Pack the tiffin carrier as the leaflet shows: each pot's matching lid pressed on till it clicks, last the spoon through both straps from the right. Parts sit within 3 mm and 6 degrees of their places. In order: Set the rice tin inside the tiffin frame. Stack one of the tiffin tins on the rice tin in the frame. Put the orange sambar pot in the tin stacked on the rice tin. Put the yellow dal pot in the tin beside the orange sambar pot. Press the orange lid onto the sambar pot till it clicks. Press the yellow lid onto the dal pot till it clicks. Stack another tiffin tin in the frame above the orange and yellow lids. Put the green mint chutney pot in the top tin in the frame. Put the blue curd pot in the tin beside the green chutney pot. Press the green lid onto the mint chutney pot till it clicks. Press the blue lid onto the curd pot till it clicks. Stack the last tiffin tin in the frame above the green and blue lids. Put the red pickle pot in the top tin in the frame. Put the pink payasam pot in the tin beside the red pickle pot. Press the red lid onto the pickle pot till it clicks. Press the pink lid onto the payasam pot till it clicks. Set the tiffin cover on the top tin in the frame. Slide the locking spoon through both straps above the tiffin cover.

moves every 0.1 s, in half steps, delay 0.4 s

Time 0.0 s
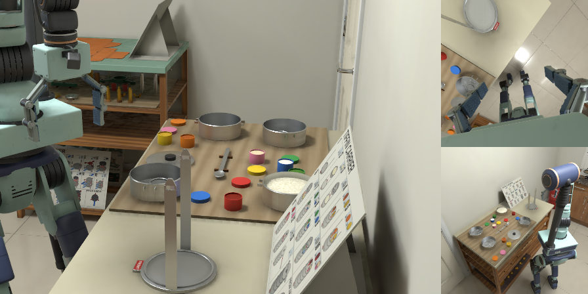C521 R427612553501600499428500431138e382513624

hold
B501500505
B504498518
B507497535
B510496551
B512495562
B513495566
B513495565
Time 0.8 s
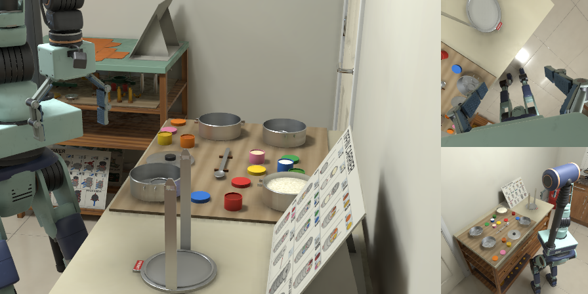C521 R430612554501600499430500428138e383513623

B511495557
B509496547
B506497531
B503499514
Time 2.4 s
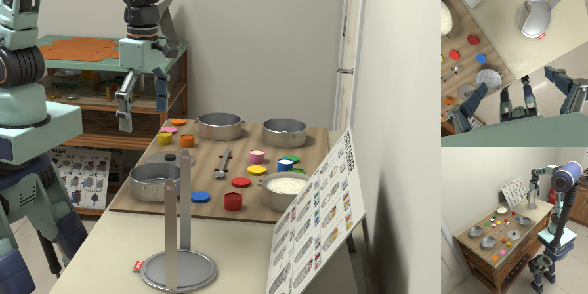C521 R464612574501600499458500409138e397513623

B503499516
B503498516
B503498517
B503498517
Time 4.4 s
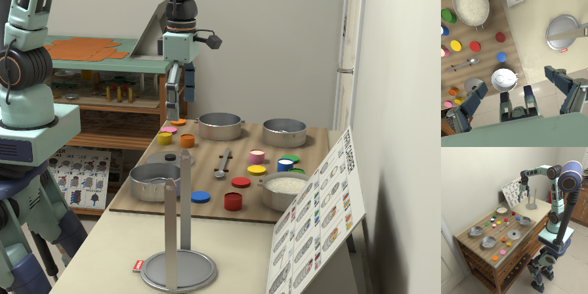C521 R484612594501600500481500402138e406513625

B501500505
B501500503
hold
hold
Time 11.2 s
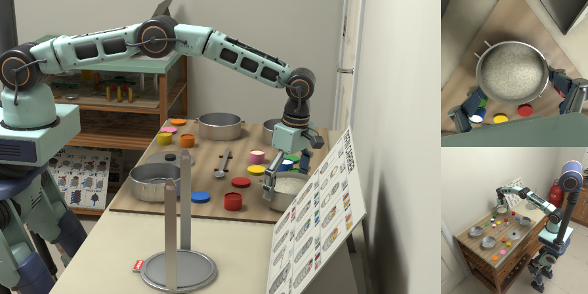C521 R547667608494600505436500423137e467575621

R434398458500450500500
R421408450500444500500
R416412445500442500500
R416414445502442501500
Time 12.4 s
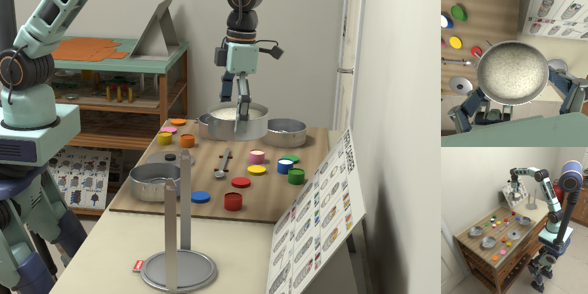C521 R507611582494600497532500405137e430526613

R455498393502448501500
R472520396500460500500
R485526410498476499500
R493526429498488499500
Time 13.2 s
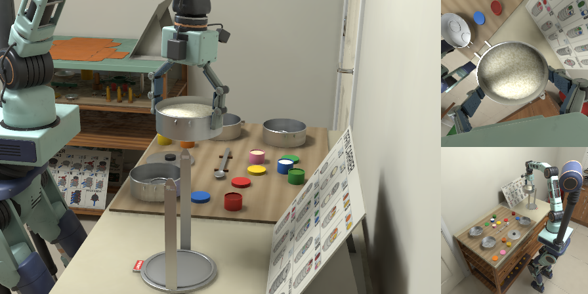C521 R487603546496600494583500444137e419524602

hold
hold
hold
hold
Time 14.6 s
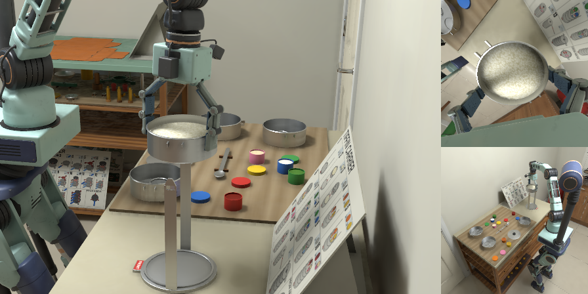C521 R485607529496600493583499444137e422530593

R499556502
R501572503
R499578502
R499578502500500500500
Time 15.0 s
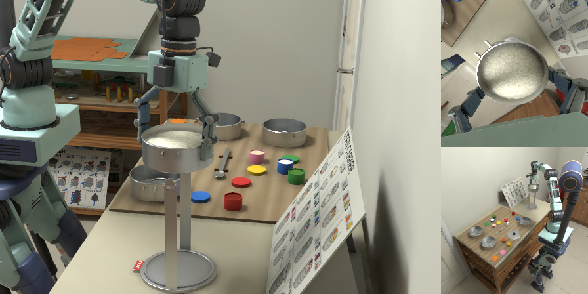C521 R483610524496600492583499444137e422533589

R499578502
R500578500
R500578500
R500578500
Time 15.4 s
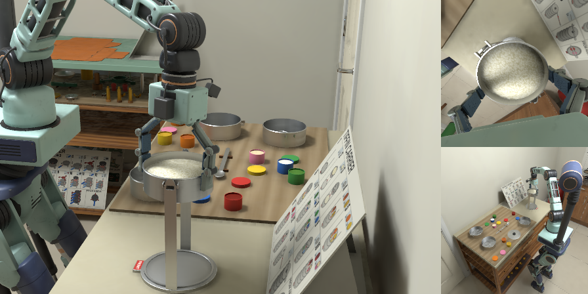C521 R483626524496600492582499443137e424535588

R499578502
R499576502
R499572502
R500564500
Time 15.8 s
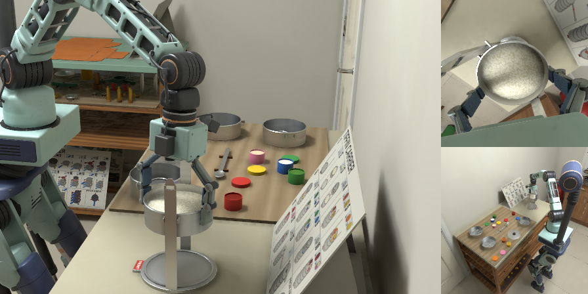C521 R483644524496600492582499443137e426539585

R500548500
R500532500
R500520500
R500514500
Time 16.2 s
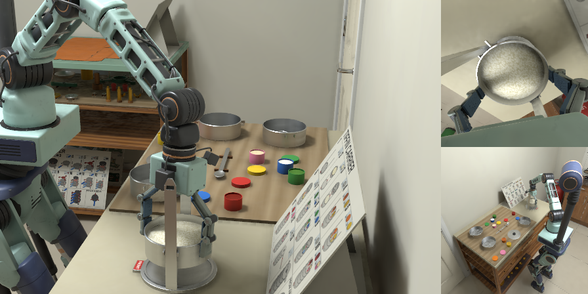C521 R483661524496600492582499443137e430546581

R500506500
hold
hold
R499504502500500500510
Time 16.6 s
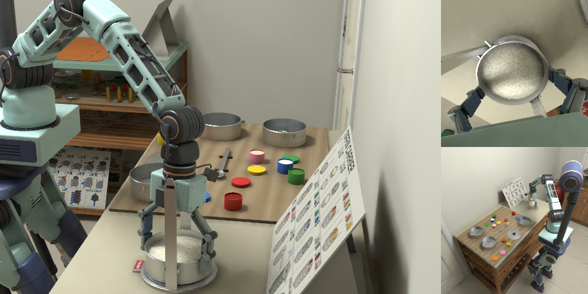C521 R483669524496600492582499443137e432550579

R500502500
R500500500
hold
hold
hold
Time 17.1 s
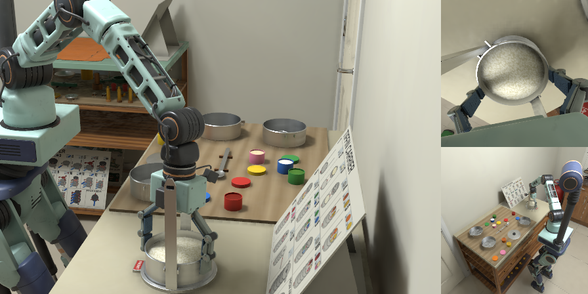C521 R483669524496600492582499443138e432550579

R498498496
R493496492
R493488489
R493480492
R496466495
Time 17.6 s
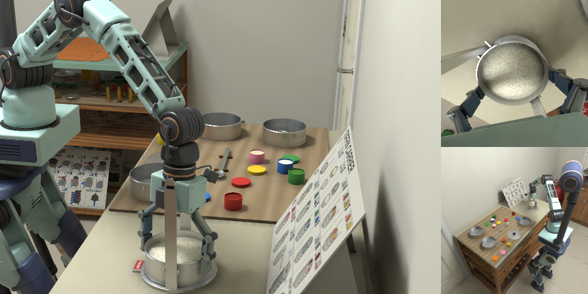C521 R483669524496600492582499443138e432550579

R500452500
R502430504
R505408507500496500500
R508396518500492500500
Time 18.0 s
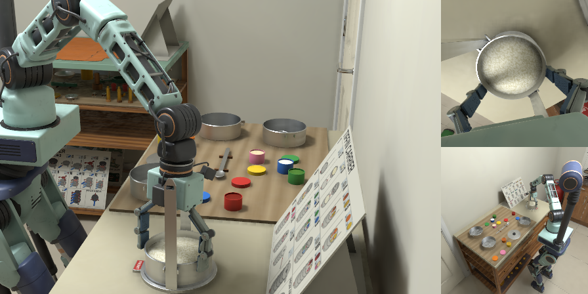C521 R482664522496600492582499443138e430548579

R509400533503488499500
R512416560503486499500
R512438583503486499500
R506462598504486500500
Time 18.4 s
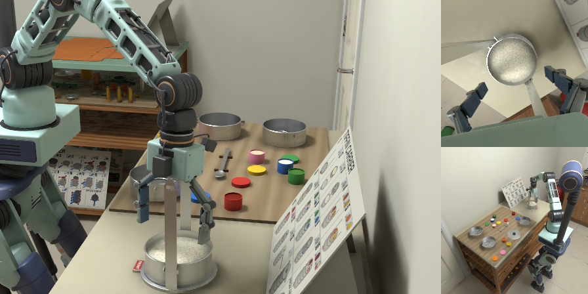C521 R483649523496600492584498445138e428543582

R494480603504486500500
R480496604504486500500
R468508604504484500500
R459516603504484500500
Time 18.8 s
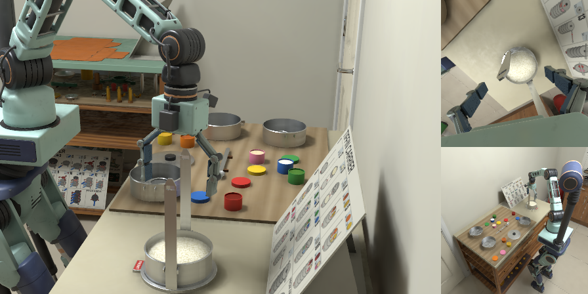C521 R485632537498600493589498454138e422531591

R453520598504486500500
R451522597504486500500
R452522595504486500500
R452522595504486500500
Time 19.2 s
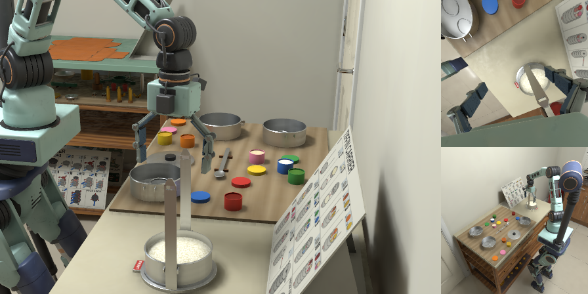C521 R478633562499600495594499466138e413520606

R451522597504484500500
R450522598504484500500
R452522595503486502500
R454522591503490502500
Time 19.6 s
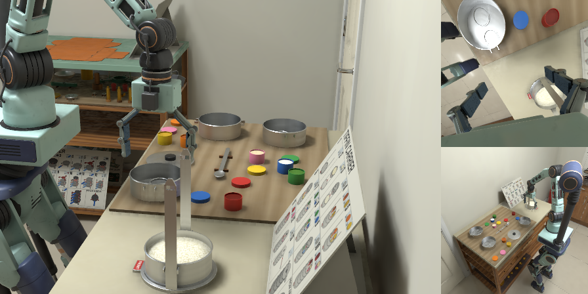C521 R469637581500600497597499475138e407515614

R457520586503492502500
R463516573
R471514559
R479510541
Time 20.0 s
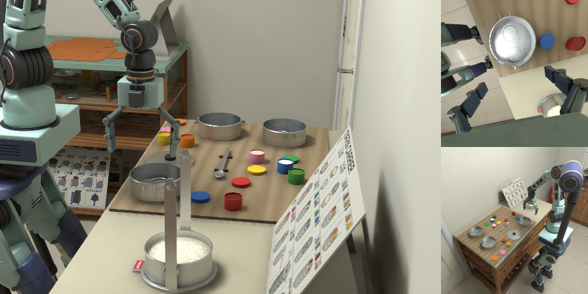C521 R456642604500600499599499486138e397510626

R487506527
hold
R498502503
hold
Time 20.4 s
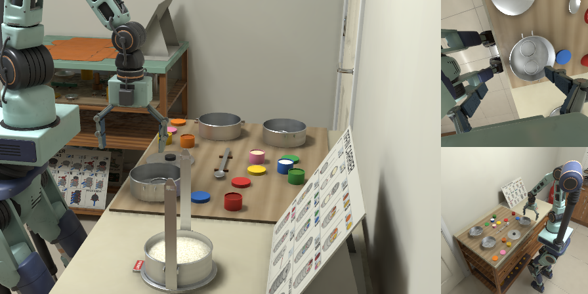C521 R450645617500600499599500488138e394509630

R500500500
hold
hold
R500504500500500500460
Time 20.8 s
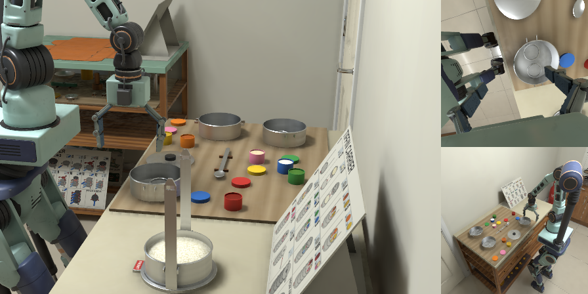C521 R449646619500600500599500488138e393509632

R500510500500500500460
R500512500500500500460
R500512500500500500460
R500510500500500500460
R500510500500500500460
R500512500501500498460
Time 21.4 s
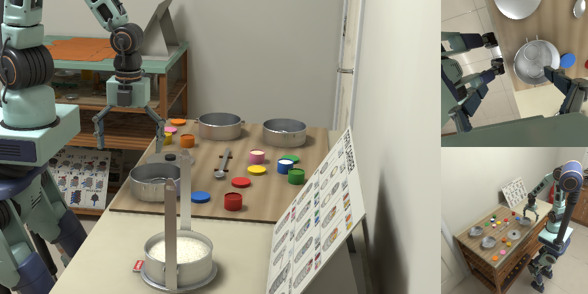C521 R449647619500600500599500488132e394509631

R500514500499500497460
R500526500500502500460
R503540499500502500460
R503548499500504500460
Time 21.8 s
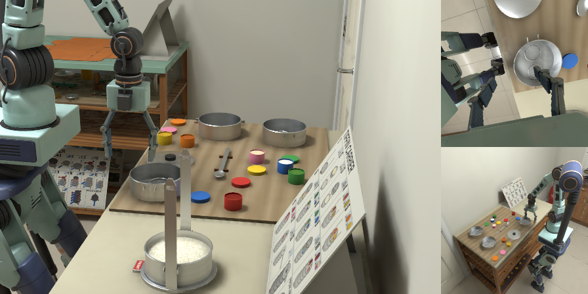C521 R449649619500600500599500488098e396510629

R500544500500504500468
R499534502
R500522500
R500510500
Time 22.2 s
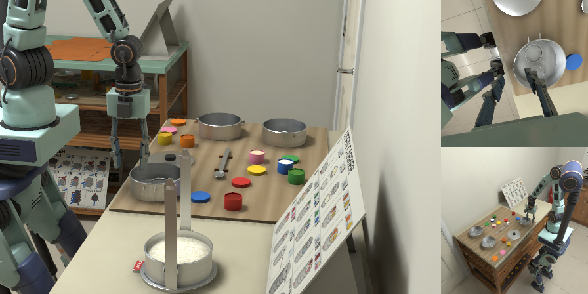C521 R449655619500600500599500487049e402511626

hold
hold
R500500500500500500483
hold
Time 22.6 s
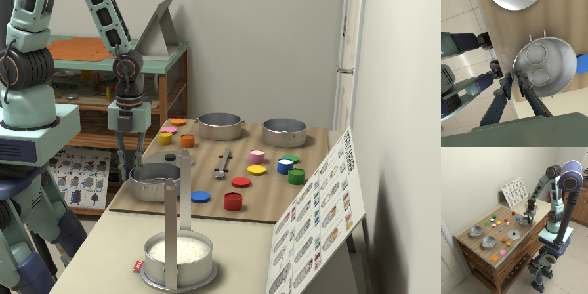C521 R449663619500600501599500486017e410514621

hold
hold
hold
hold
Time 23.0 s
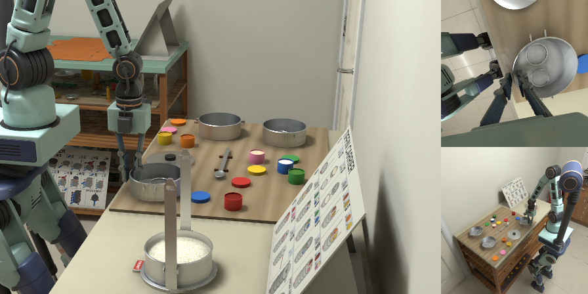C521 R449663619500600500599500486014e410514621

R501496498
R501480498
R501458498
R500430496
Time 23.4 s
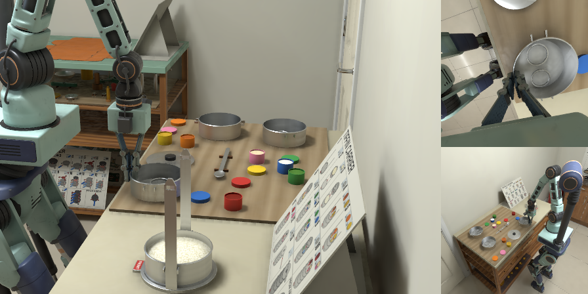C521 R449663619500600500599500486004e410514621

R501412487
R505410464
R509414440500498500500
R510422423
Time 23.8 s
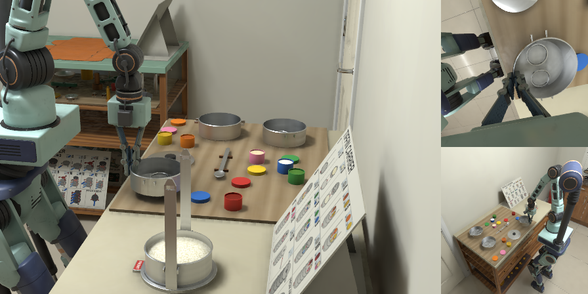C521 R449657619500600500599500485004e406513623

R510428418
R511434416
R511434416
R509434415
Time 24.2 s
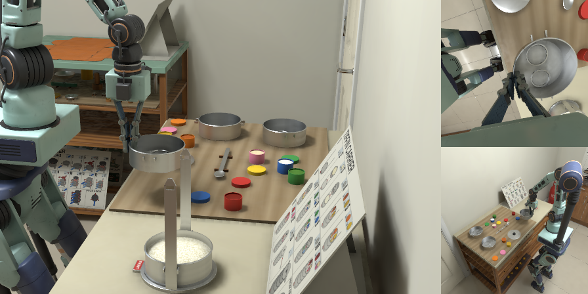C521 R450638609500600500599500486004e390509633

R509434415498498499500
R511432416
R512432415
R511432416
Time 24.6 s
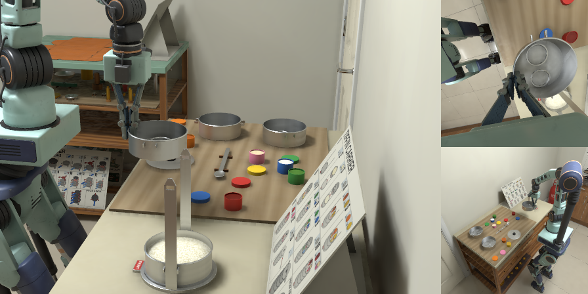C521 R453623591500600501599500487004e389509632

R511434416
R513438413498498499500
R516448408
R523468405e533522431
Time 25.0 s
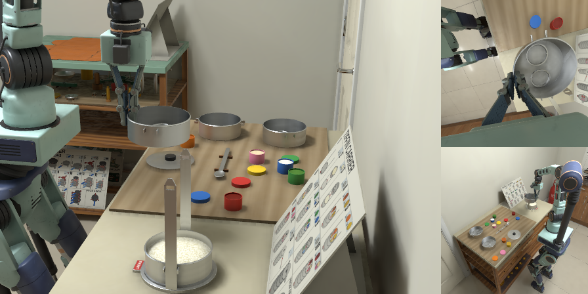C521 R455608573500600500599500488004e391509627

R529488401
R530510409
R531524423
R526528439
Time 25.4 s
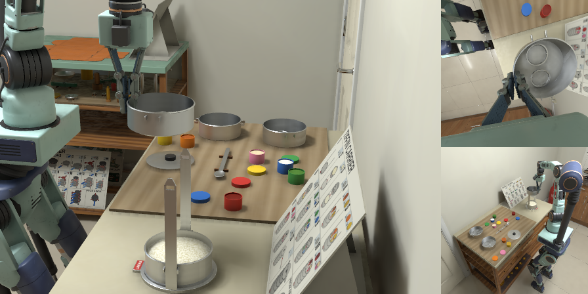C521 R459596554500600500599500488004e397512618

R521526452498498499500
R514518467
R512512479
R506506490
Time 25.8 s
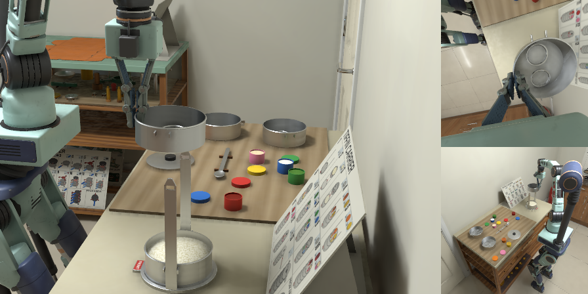C521 R465598535500600500599500488004e405519601

hold
hold
hold
hold
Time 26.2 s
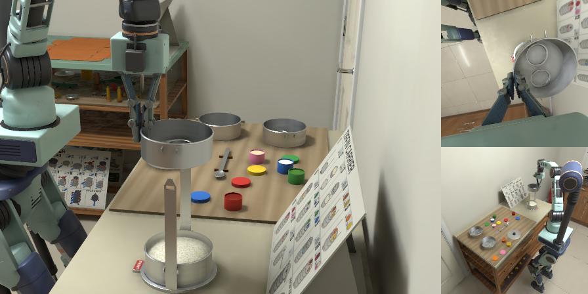C521 R468602528499600500599501489004e410524594

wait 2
R502502501499502497500
R504506500499504495500
R504520500
R502536501
R500556500
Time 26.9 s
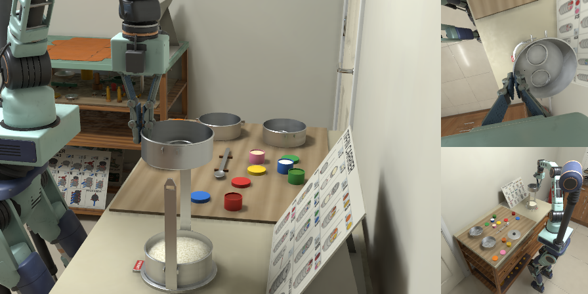C521 R468602528500600500599500489004e410524594

R500568500
R500574500
R500574500
R500576500
